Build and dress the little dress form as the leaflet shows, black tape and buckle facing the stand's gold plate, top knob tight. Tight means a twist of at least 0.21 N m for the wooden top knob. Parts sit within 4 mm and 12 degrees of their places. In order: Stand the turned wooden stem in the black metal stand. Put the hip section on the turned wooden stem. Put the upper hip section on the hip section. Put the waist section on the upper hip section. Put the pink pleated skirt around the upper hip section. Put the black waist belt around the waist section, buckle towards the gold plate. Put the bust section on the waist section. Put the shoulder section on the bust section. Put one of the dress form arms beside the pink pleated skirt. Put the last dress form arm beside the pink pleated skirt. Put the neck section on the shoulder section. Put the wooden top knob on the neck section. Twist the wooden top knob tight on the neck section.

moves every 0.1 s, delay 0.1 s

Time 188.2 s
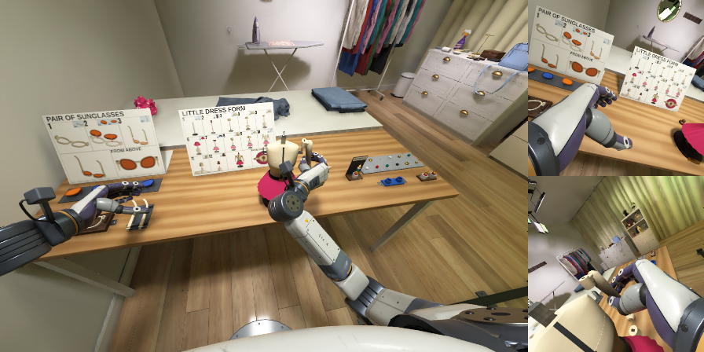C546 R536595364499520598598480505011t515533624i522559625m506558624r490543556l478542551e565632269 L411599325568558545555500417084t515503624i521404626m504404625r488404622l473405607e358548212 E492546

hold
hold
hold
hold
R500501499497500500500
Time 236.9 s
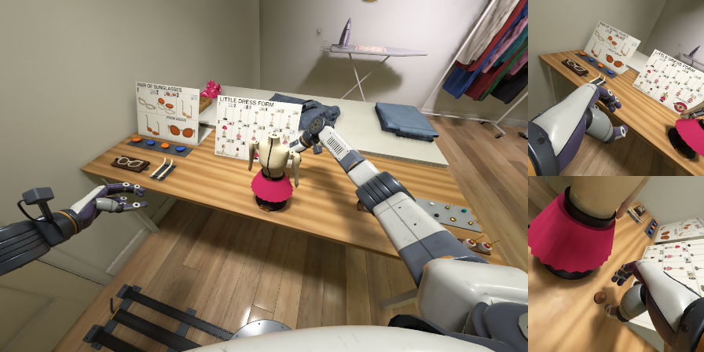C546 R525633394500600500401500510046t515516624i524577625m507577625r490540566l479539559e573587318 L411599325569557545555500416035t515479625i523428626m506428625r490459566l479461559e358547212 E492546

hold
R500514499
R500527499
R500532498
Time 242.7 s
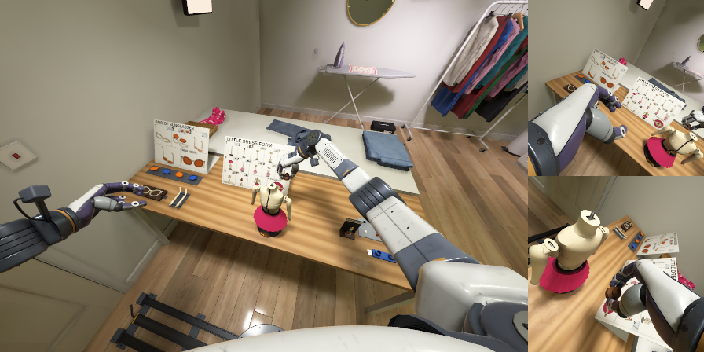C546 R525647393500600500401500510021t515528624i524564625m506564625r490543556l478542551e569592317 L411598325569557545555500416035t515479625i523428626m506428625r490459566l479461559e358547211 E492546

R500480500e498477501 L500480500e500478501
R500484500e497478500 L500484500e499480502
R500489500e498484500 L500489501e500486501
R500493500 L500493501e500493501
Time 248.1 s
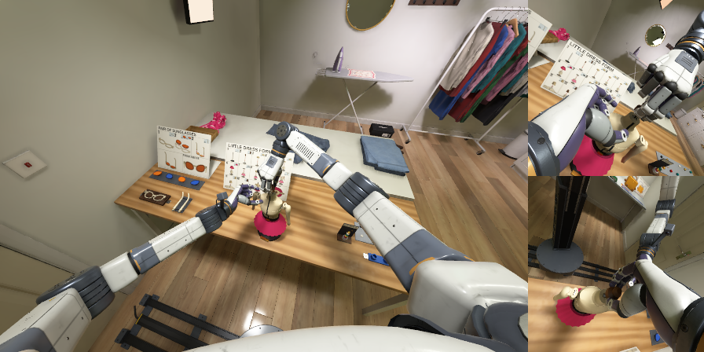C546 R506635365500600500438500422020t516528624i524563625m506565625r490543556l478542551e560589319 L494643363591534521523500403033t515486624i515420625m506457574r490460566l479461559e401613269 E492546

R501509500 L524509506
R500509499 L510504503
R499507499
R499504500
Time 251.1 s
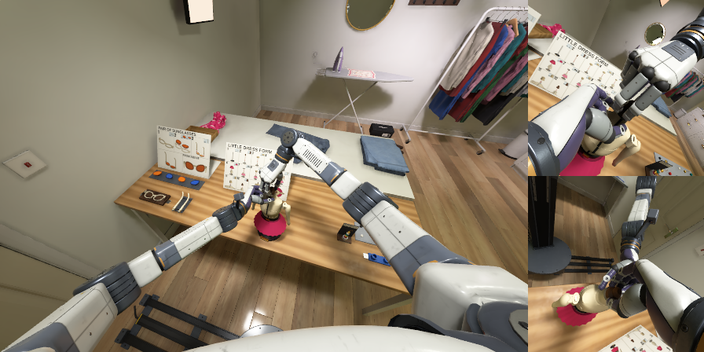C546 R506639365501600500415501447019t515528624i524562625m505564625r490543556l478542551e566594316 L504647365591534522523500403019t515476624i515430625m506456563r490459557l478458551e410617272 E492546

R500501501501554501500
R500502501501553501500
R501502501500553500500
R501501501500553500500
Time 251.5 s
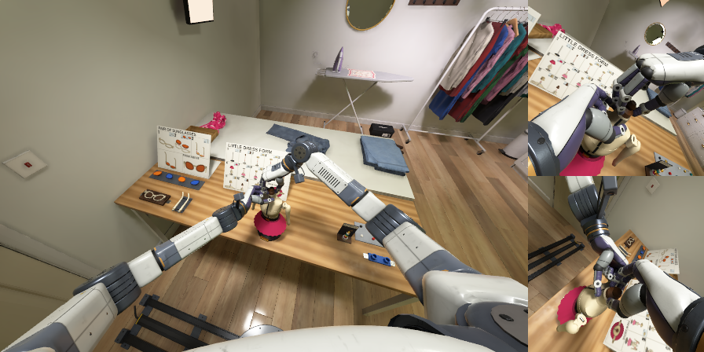C546 R506639365500600500402500518019t515528624i524562625m505564625r490543556l478542551e581604305 L504647365591534522523500403019t515476624i515430625m506455563r490457556l478458551e410617272 E492546

R501502502500553500500
R501502501501553500500
R501502501501553500500
R501502501500553500500
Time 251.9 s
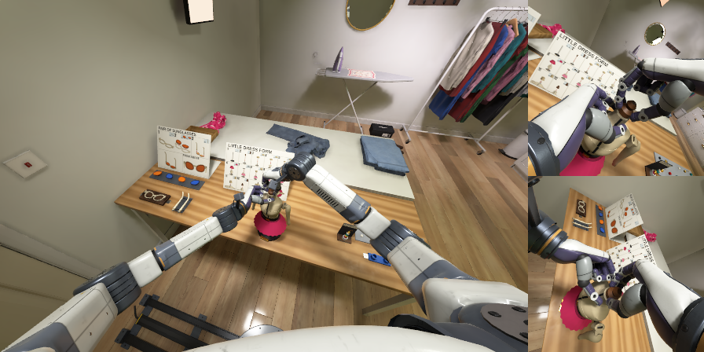C546 R506639365500600500439500579019t515529624i524562625m505564625r490543556l478542551e584610297 L504647365591534522523500403019t515476624i515430625m506455563r490457556l478458551e410617272 E492546

R501501501500553500500
R502501501500553499500
R502502501500554499500
R502501501500551499500t501524492i497487496m500488495
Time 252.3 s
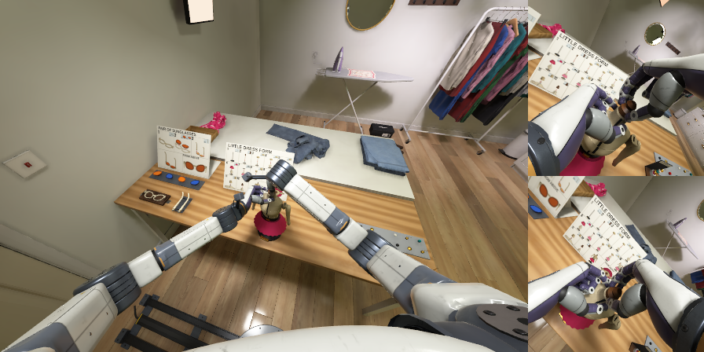C546 R506639366499600500507500600019t515528624i524562625m505564625r490543556l478542551e571618294 L504647365591534522523500403019t515476624i515430625m506455563r490457556l478458551e411617272 E492546

R501501500500533499500t500508498i499496499m501496499
Rt500499500i500501500m500501500
R502501500499503499500t500497500i500503500m500503500
Rt501496500i500504500m499504500
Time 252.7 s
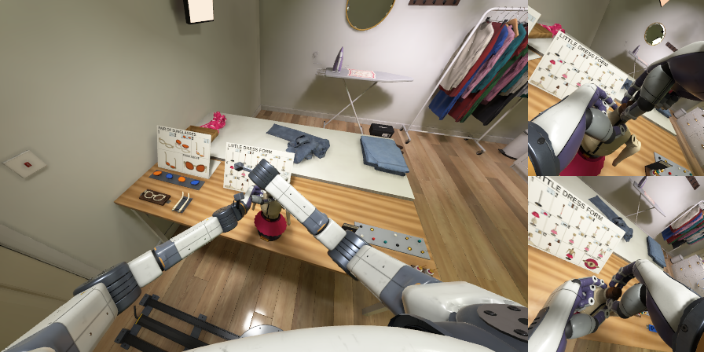C546 R506639366500600501544499590023t515526624i525564625m505565625r490543556l478542551e557620294 L505647365591534522523500403019t516476624i515430625m506455563r490457556l478458551e411617272 E492546

R501501500
Rm500502500
Ri500502500m501501500r500499502l500499501
R500500500500496500500t499501500r500498506l501497503
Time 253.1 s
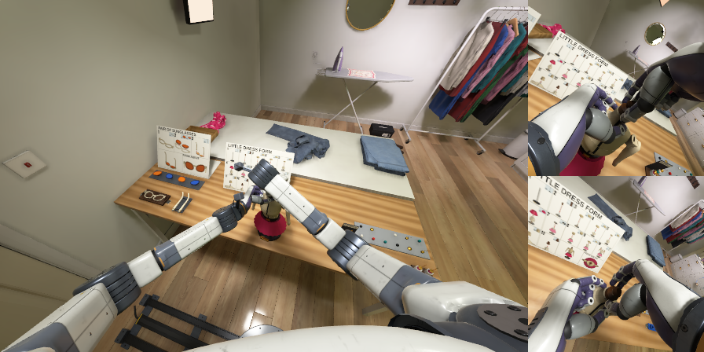C546 R506639365500600500545500589030t516523624i525567625m504569625r490543556l478542551e557620294 L504647365591534522523500403019t516476624i515430625m506455563r490457556l478458551e410617272 E492546

R500500501500479500500i499502500m501500500r500499504l501498506
R500500501500459500500m501500500r500497504l501499504
R501500500500448500500r500498504
R501499499500445501500l500500502e551486501
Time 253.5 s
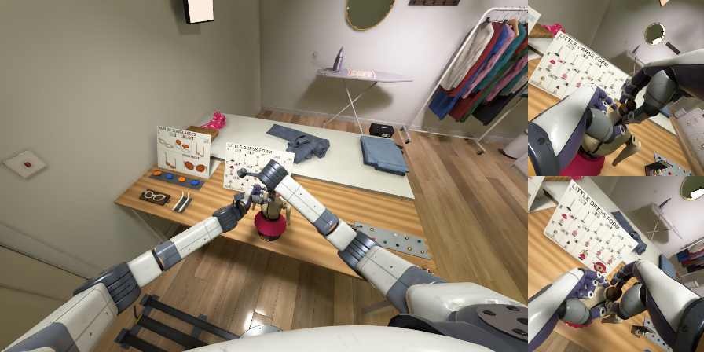C546 R506639366501600500510500600030t515524624i524569625m506569625r490540562l479540556e564619294 L504647365591534522523500403019t516476624i515430625m506455563r490457556l478458551e411617272 E492546

R500499500500445501500
R500499501500445501500r500500502l500500502
R500499500500445501500
R500499500500445501500r500501501l500500501
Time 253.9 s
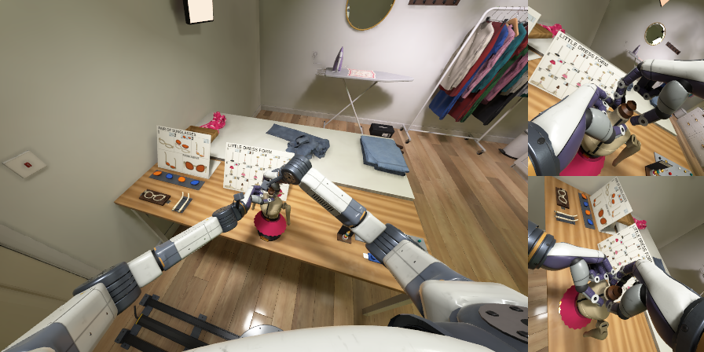C546 R506640365502600500439501579030t515524624i524569625m506569625r490539565l478540558e581613296 L504647365591534522523500403019t516476624i515430625m506455563r490457556l478458551e410617272 E492546

R500499501500445501500r500501501
R500499501499446501500l501500501
R499498501499446501500
R499499501499445501500
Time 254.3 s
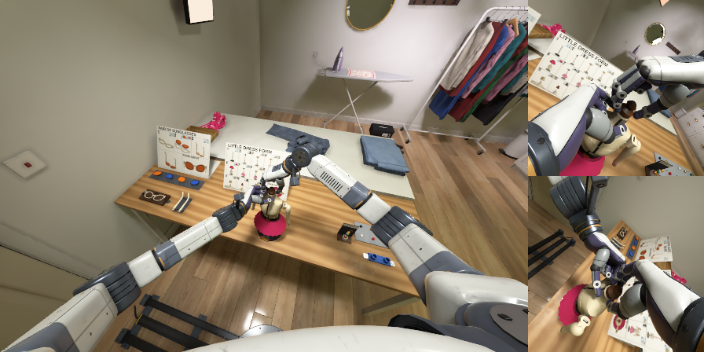C546 R506639365501600500401501515030t515524624i524569625m506569625r490540566l479540559e584603303 L504647365591534522523500403019t515476624i515430625m506455563r490457556l478458551e410617272 E492546

R499499501499445501500
R499499500500445501500
R499499500500446500500
R499499500500449500500
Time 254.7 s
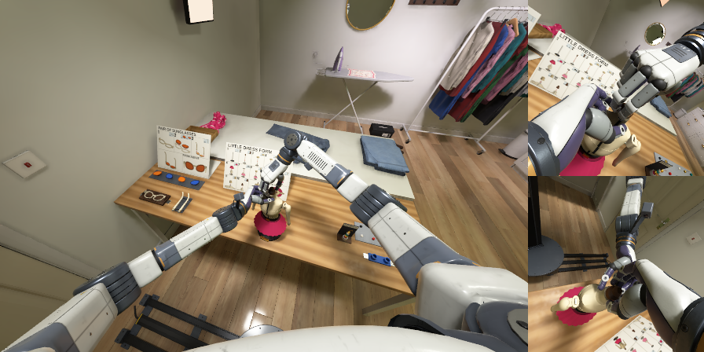C546 R506639365500600501418500442030t515524624i524569625m506569625r490540566l479540559e570595314 L504647365591534522523500403019t516476624i515430625m506455563r490457556l478458551e410617272 E492546

R499499500499467499500
R500499500499486499500
R502500500500497499500
Rt500504500i500496500m500495500
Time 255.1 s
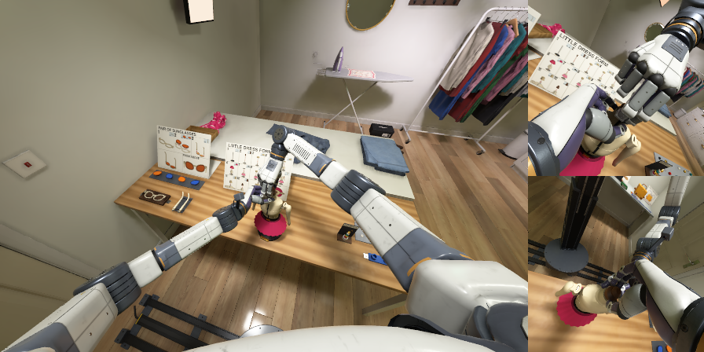C546 R506639365500600500447500415030t515524624i524569625m506569625r490540566l479540559e557587320 L505647365591534522523500403019t516476624i515430625m506455563r490457556l478458551e411617272 E492546

hold
Rt500504500i500495500m500495500
Rt500499500i500495500m500500499
Rt501505499i500498499m500496498
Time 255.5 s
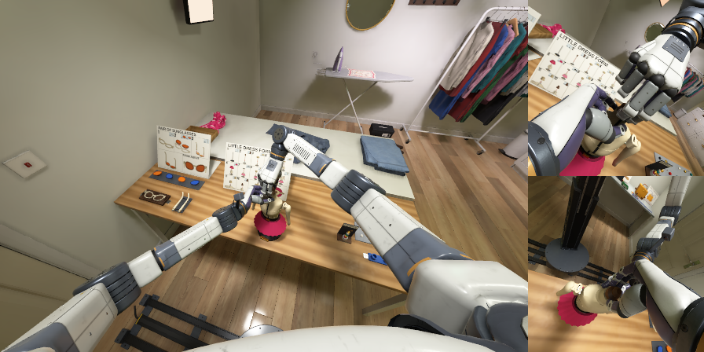C546 R506639365500600500447500415024t515526624i524565626m506566626r490540566l479540559e557587320 L504647365591534522523500403019t516476624i515430625m506455563r490457556l478458551e410617272 E492546

Rt502519495i499493498m500491497r500500497l500500498
Rt502525492i498490497m500488496
Ri498489497r500500497l500500497
R500500500500503500500i498488496m499488495r500500497
R500500500500521500500r500500497l501501498
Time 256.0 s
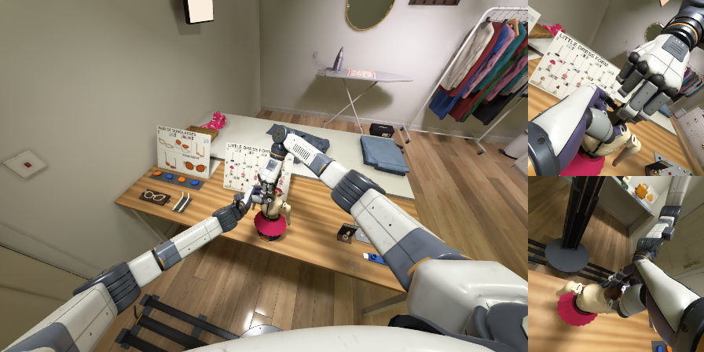C546 R506639365500600500447500415021t515528624i524565625m507564625r490540563l479540557e557587320 L504647365591534522523500403019t516476624i515430625m506455563r490457556l478458551e410617272 E492546

R500501500500540500500t503523492r500500497l501501498
R500501500500552500500
R500500500500554500500t503525491i498488496r500501497l500500498
R500500500500555501500t504528490i498486496m500487495l500500498
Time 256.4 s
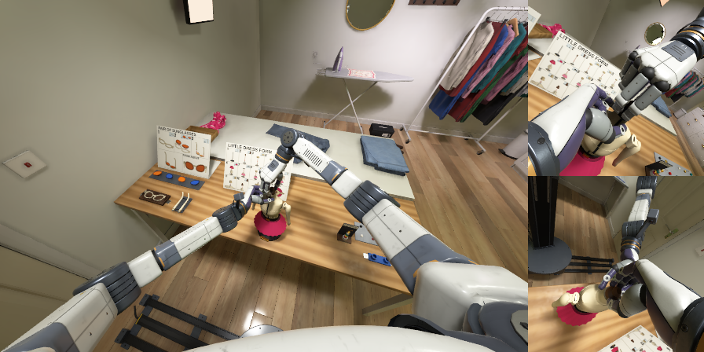C546 R506639365501600500415501447021t515528624i524564625m506564625r490540560l479541554e568595315 L504647365591534522523500403019t516476624i515430625m506455563r490457556l478458551e410617272 E492546

R500501500501554501500t504531488i498484495m500485494r500501497l500500498
R500501500501553500500t504532486i498484494l500501498
R500501500500553500500r500501498
R500501500500554500500t505532487m499484493
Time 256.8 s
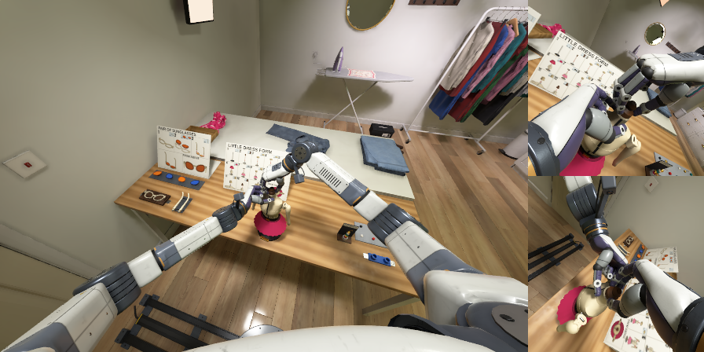C546 R506639365501600500402501520020t514529624i524564625m506564625r490541557l479541552e583603304 L504647365591534522523500403019t516476624i515430625m506455563r490457556l478458551e410617272 E492546

R500501500500554500500
R500501500500554500500r499501500
R500501500500554500500
R500501500500554499500
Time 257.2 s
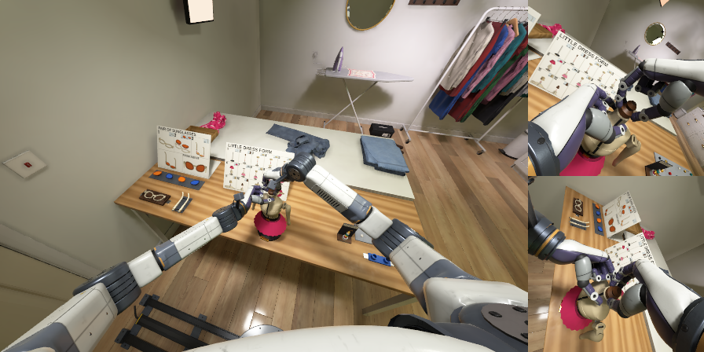C546 R506639365499600500442500581020t514529624i524564625m505564625r490542556l478542551e584610296 L504647365591534522523500403019t516476624i515430625m506455563r490457556l478458551e410617272 E492546

R500501500500555499500
R500501501500555499500
R500501500500551499500
R500500500500534498500
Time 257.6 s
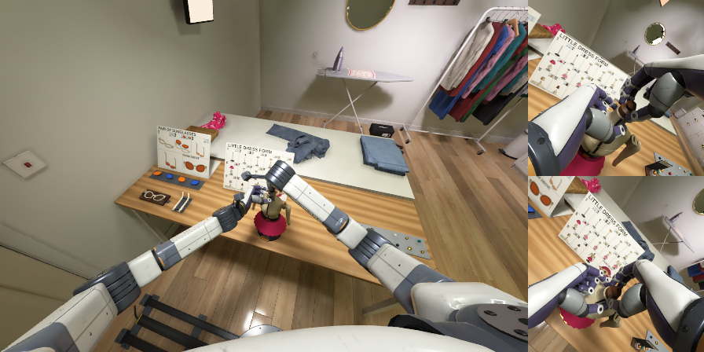C546 R506639365498600500513500599020t514529624i524564625m505563625r490542556l478542551e568618295 L504647365591534522523500403019t516476624i515430625m506455563r490457556l478458551e410617272 E492546

R500500500499514498500
hold
hold
Rt504525491i498487496m500488495
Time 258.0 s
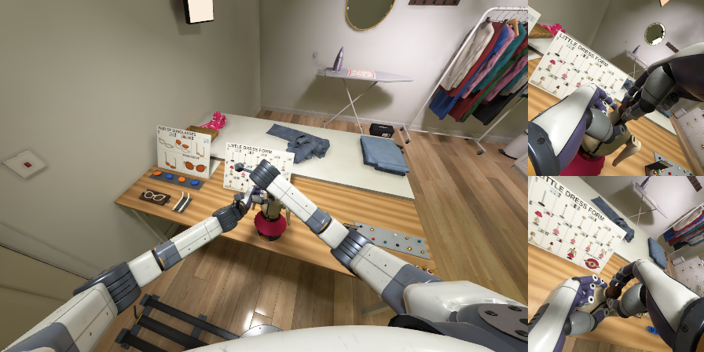C546 R506639365500600500542500591020t514529624i524564625m505563625r490542556l478542551e559619295 L504647365591534522523500403019t516476624i515430625m506455563r490457556l478458551e410617272 E492546

Rt501509498i499496499m500496499
Rt500499500i500501500m500501500
Rt500497500i500503500m500503500
Rt500496500i500504500m500504500
hold
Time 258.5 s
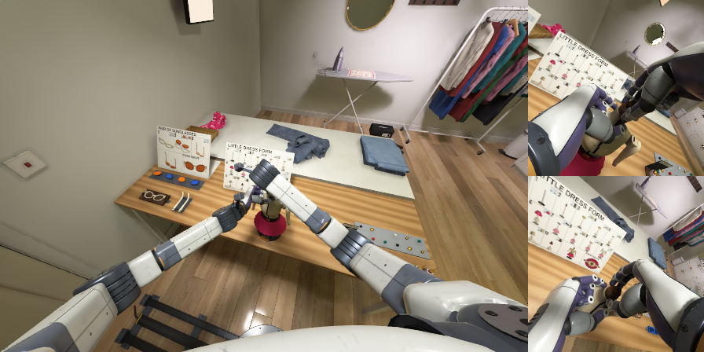C546 R506639365500600500542500591024t514527624i525566625m505566626r490542556l478542551e559619295 L504647365591534522523500403019t516476624i515430625m506455563r490457556l478458551e410617272 E492546

Ri500501500m500502500r500499502l500499501
Rr500500504
R500501500500497500500i499500500m501501500r500499503l501498505
R500501501500479500500t501500500r500499506l501499504
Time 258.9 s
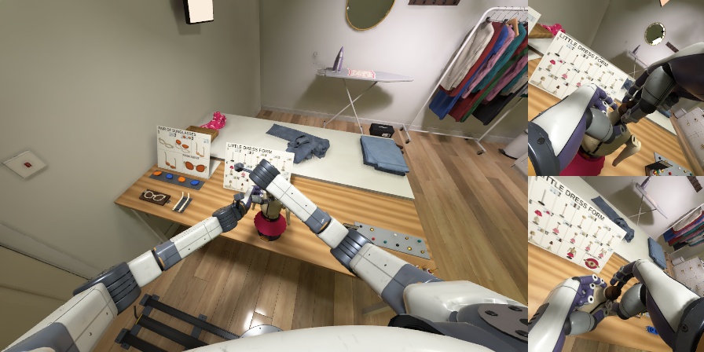C546 R506639365500600500542500591030t514524624i525569625m505569626r490542558l478541552e559619295 L504647365591534522523500403019t516476624i515430625m506455563r490457556l478458551e410617272 E492546

R501501501500460500500e541494498
R502500500500449500500r500499505l500500502 Lt502468488
R502500499500446500500r500500502
R500500500500446501500r500500502l500500502
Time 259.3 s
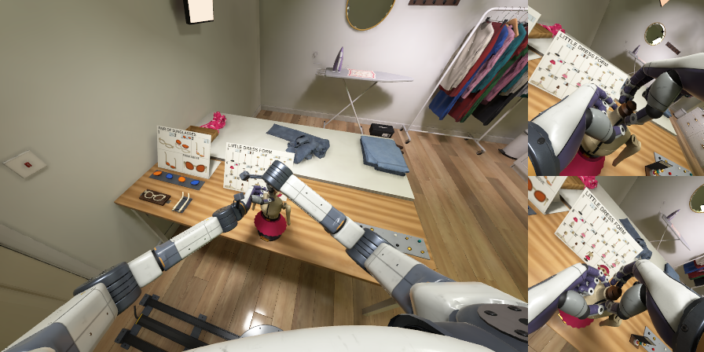C546 R506640365501600500498500600030t515524624i524569625m506569626r490540564l479540556e571617295 L504647365591534522523500403019t515476624i515430625m506455563r490457556l478458551e410617272 E492546

R499499501500446501500
R500499501500445501500l500500502
R501500501499446501500
R501500501499446501500
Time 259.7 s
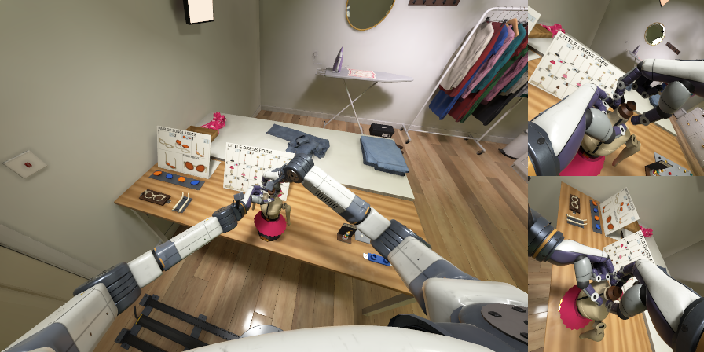C546 R506640365501600500430501571030t515524624i524569625m506569626r490540566l478540559e585609298 L504647365591534522523500403019t515476624i515430625m506455563r490457556l478458551e410617272 E492546

R500500501500446501500
R500500501500445501500
R499499501499445501500
R499499500499446500500
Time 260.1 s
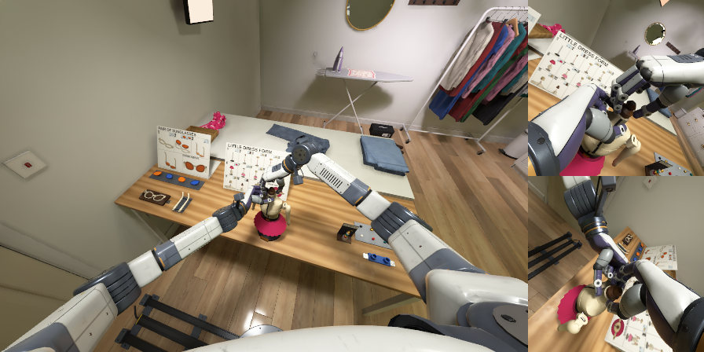C546 R506640365501600501400501504030t515524624i524569625m506569626r490540566l478540559e582601306 L504647365591534522523500403019t515476624i515430625m506455563r490457556l478458551e410617272 E492546

R499500500499447500500
R500500500500446500500
R500499500500449500500
R500499500499466500500
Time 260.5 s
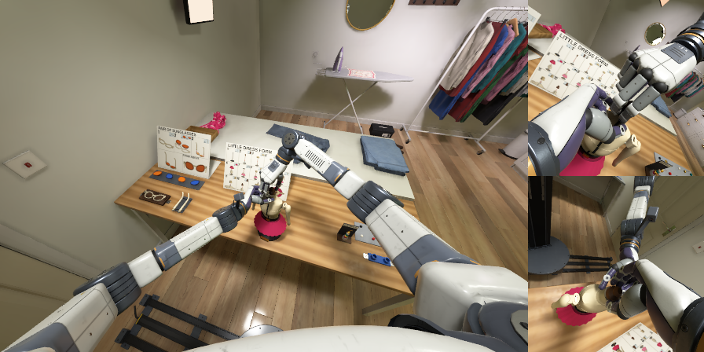C546 R506640365500600501424500435030t515524624i524569625m506569626r490540566l478540559e566592317 L504647365591534522523500403019t515476624i515430625m506455563r490457556l478458551e410617272 E492546

R500500500499486499500
hold
R501500500t500505500i500495500m500494500
hold
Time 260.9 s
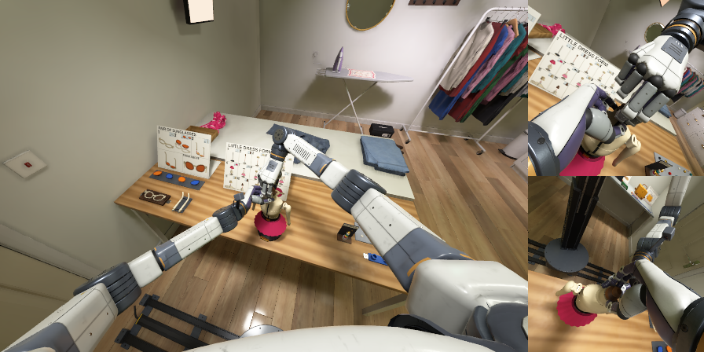C546 R506640365500600500447500415030t515524624i524569625m506569626r490540566l478540559e557587320 L504647365591534522523500403019t515476624i515430625m506455563r490457556l478458551e411617272 E492546

Rt500501500i500495500m500494500
Rt500499500i500495500m500499499
Rt500507498i500497499m500496498
Rt501521494i499492497m499491496r500500497l501500498
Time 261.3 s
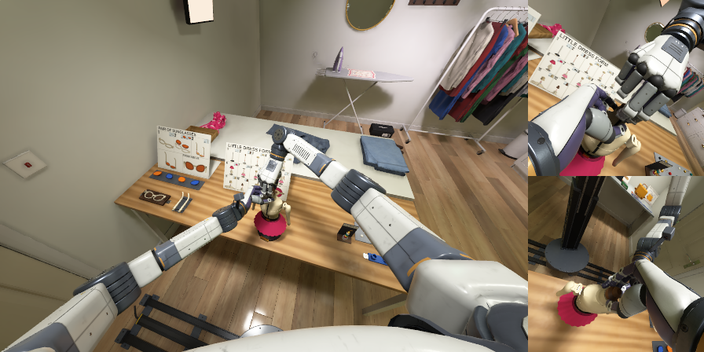C546 R506639365500600500447500415025t515524625i524563626m506565626r490540566l478540559e557587320 L504647365591534522523500403019t515476624i515430625m506455563r490457556l478458551e411617272 E492546

Rt503532489i498487495m499485494
Rt503534487i497485495m499484493r500500497l501501497
R499500500500503500500i497484494m500484493r500500497
R499500500500520500500t502529489i498486495m500485494r500500497l501500498
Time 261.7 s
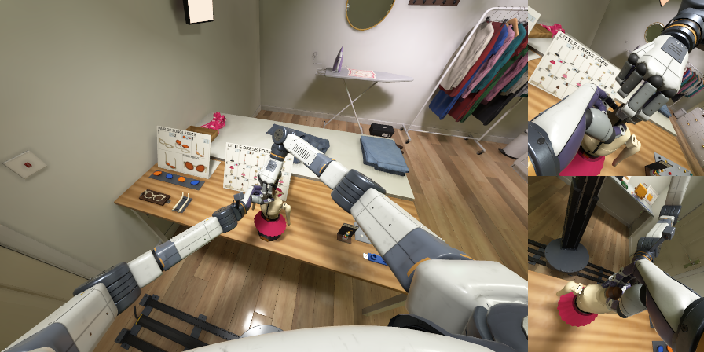C546 R506639365500600500446500416020t516528624i523563625m506564625r490540563l479540557e557587320 L504647365591534522523500403019t515476624i515430625m506455563r490457556l478458551e410617272 E492546

R499501500500540500500t501524491i499488496m500487495r500500497l500500498
R500501500500552500500t501528490i498487496m499486494r500500497l500500498
R501501500501554501500t502531488i497486495m499484493l500500498
R500501501501554501500t503532487i497485495m499483493r500501497l500501498
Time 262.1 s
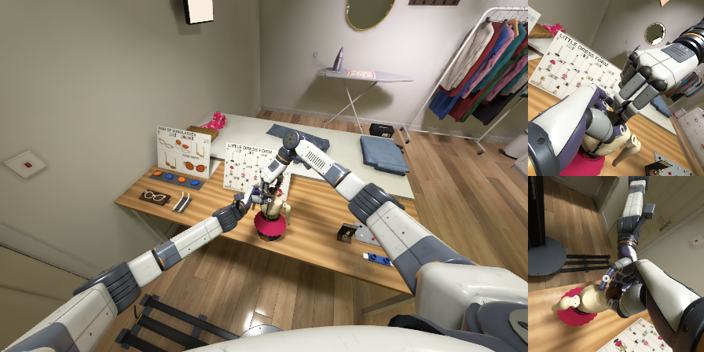C546 R506640365501600500410501456020t515528624i524562625m506564625r490540559l479540554e569594315 L504647365591534522523500403019t515476624i515430625m506455563r490457556l478458551e410617272 E492546

R500501501500554500500l500501498e539517473
R500501501500555500500l500501498
R501501501500554500500m499483492r500501499
R501501501500554501500
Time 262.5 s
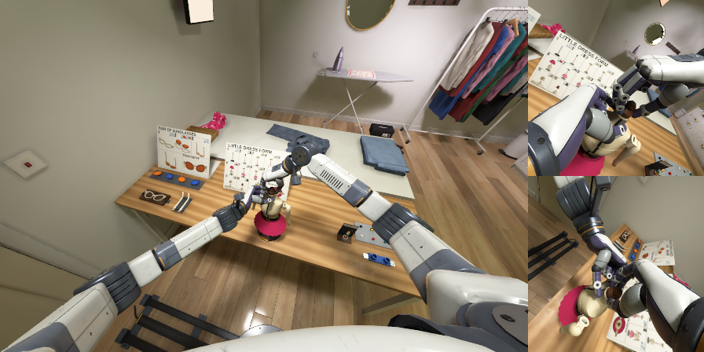C546 R506639365501600500404501529020t515528624i524562625m506564625r490541557l478542551e585602304 L504647365591534522523500403019t515476624i515430625m506455563r490457556l478458551e411617272 E492546

R501501501500554501500
R501501501500555500500i497485494r499501499e485523486
R501501501500554499500
R501501501500555499500
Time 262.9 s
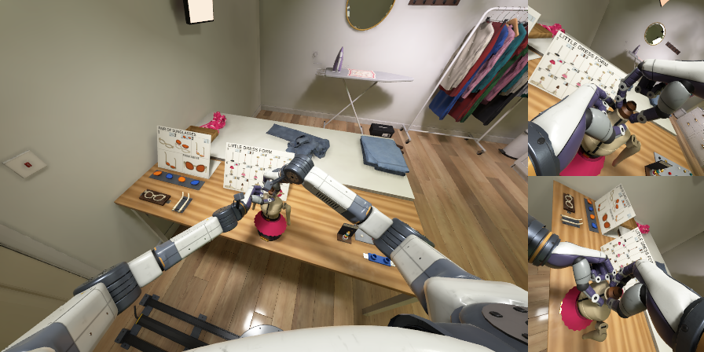C546 R506639365500600500450500586020t515529624i523563625m505564625r490542556l478542551e585609297 L504647365591534521523500403019t515476624i515430625m506455563r490457556l478458551e410617272 E492546

R501501501500555499500
R501501501500554499500
R501501500500551499500t502524492i499488496m500487495
R501500500500533499500t500509498i500496499m500495499
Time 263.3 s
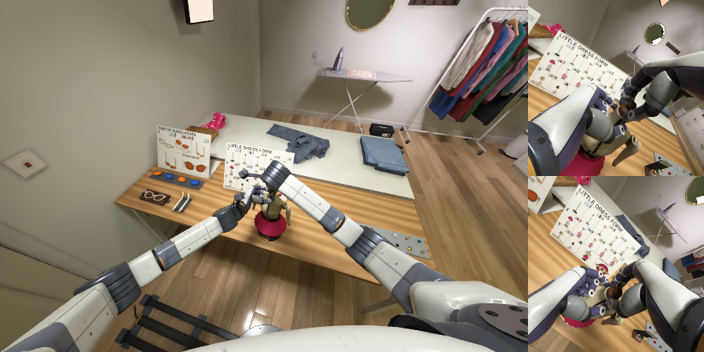C546 R506640365499600500523500597020t516529624i523563625m505564625r489542556l478542551e569617296 L505647365591534522523500403019t515476624i515430625m506455563r490457556l478458551e411617272 E492546

R501500499500514499500t500499500i500501500m500501500
Rt500497500i499503500m500503500
Rt500496500i499504500m500504500
Rm500503500
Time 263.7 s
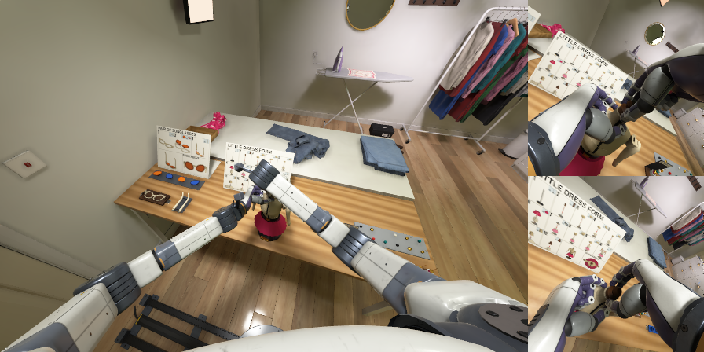C546 R506639365500600500543500590026t516526624i524566625m505567626r489542556l478542551e560618296 L504647365591534522523500403019t515476624i515430625m506455563r490457556l478458551e410617272 E492546

hold
hold
R500500501500496500500
R500500501500479500500i500501500r500498503l500499501e523497500
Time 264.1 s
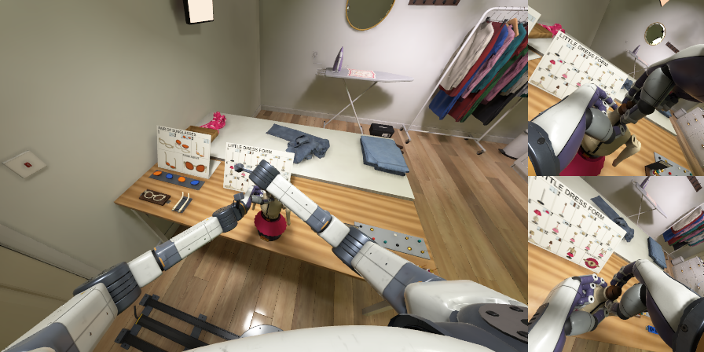C546 R506640365500600500542500591030t515523624i523568625m505569626r489542556l478542551e560618296 L504647365591534522523500403019t515476624i515430625m506455563r490457556l478458551e410617272 E492546

R500501501500460500500t500501500r500498506l501498505
R501501500500448500500m501500499r501498506l500499504
R501500500500446501500i501501500r500500503l500499503
R500499500500445501500r500500502l500500502
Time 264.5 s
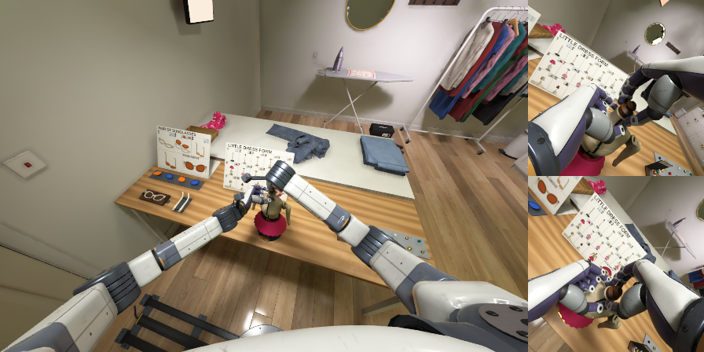C546 R506640365501600500488500599030t515524624i523569625m506569625r490540562l478540555e572616296 L504647365591534522523500403019t515476624i515430625m506455563r490457556l478458551e410617272 E492546

R499499501500446501500r500500502
R500500501500446501500r500500502l501500502
R500499501500445501500r500500502
R500499501500446501500r500500502l500500502
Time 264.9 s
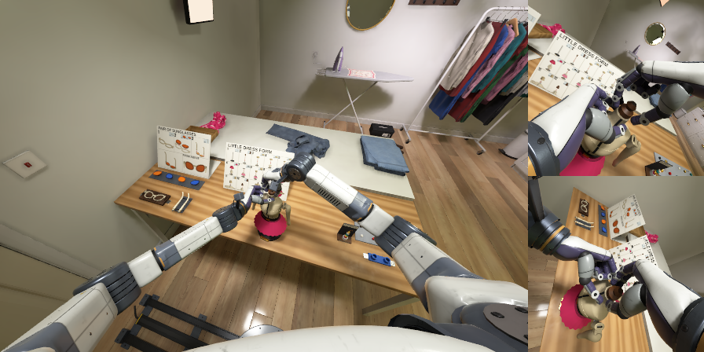C546 R506640365501600500424501564030t515524624i524569625m506569625r490540564l478540557e586607298 L504647365591534522523500403019t515476624i515430625m506455563r490457556l478458551e410617272 E492546

R500499501499446501500
R500499501499445501500r500500501l500500501
R499499501499446501500
R499499501500446501500
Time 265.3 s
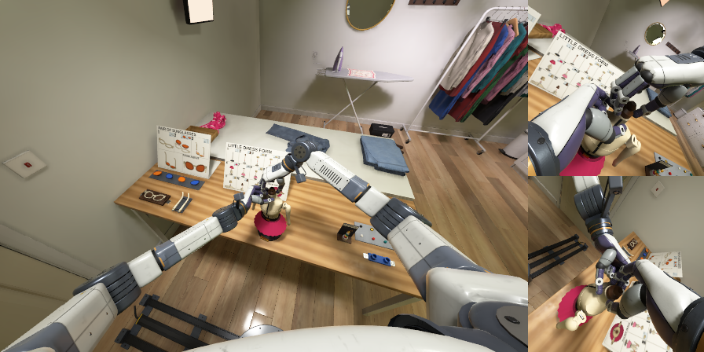C546 R506640365501600500400501495030t515524624i524569625m506569625r490540566l478540559e583599307 L504647365591534522523500403019t515476624i515430625m506455563r490457556l478458551e410617272 E492546

R499499500500446500500
R499499500499445500500
R499499500499449500500
R499499500499467500500
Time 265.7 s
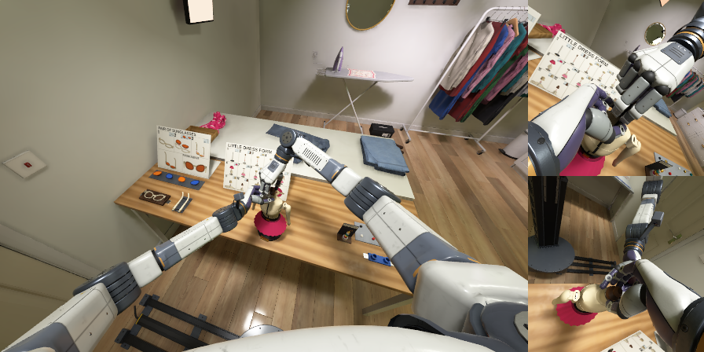C546 R506640365499600500431500428030t515524624i524569625m506569625r490540566l478540559e566591317 L504647365591534522523500403019t515476624i515430625m506455563r490457556l478458551e410617272 E492546

R500500500500487499500
hold
Rt499500500i500495500m500496500
hold
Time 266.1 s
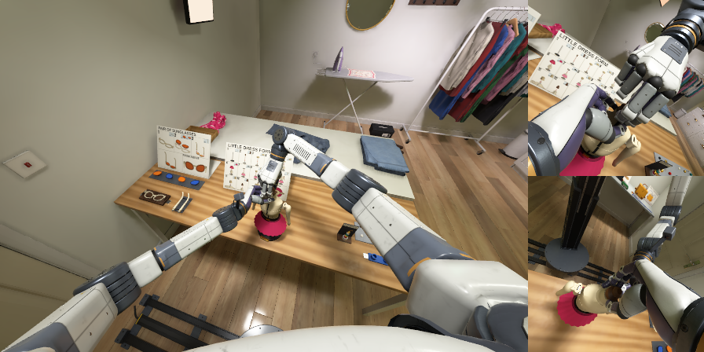C546 R506640365500600500447500415030t515524624i524569625m506569625r490540566l478540559e557587320 L504647365591534522523500403019t515476624i515430625m506455563r490457556l478458551e410617272 E492546

R499500501i500495500m500496500
Ri500495500m500496500
Ri500494500m500496500
Rt501506499i499497499m500498499
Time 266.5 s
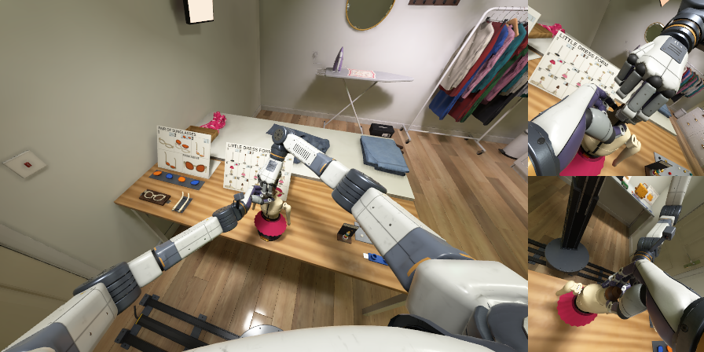C546 R506639365500600500447500415025t515524624i525563626m507564625r490540566l478540559e557586320 L504647365591534522523500403019t515476624i515430625m506455563r490457556l478458551e410617272 E492546

Rt502518496i498492497m499493497r500500498l501500498
Rt503529490i497487494m499488494r500500497
R500500501500503500500t503532488i497483493m499485493r500500497l501500497
R500500500500521500500i497482494m499484493r500500497
R500500500500540500500t503531488i497482494r500500497l500500498
